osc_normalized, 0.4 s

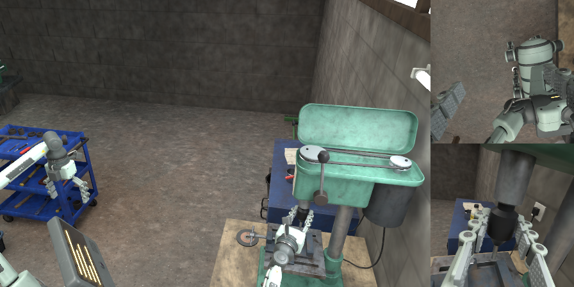R 468 -614 1242, 95 -31 0, -31 -95 0, 38. L 355 215 1259, 0 0 -100, 0 -100 0, 116. Camera -408 -487 2010, 85 18 -50, 20 -98 0

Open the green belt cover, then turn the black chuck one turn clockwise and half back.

[-0.004, -0.006, 0.008, -0.007, -0.007, 0.716, 0.53, 0.000, 0.000, 0.000, 0.000, 0.000, 0.000, -1.00]
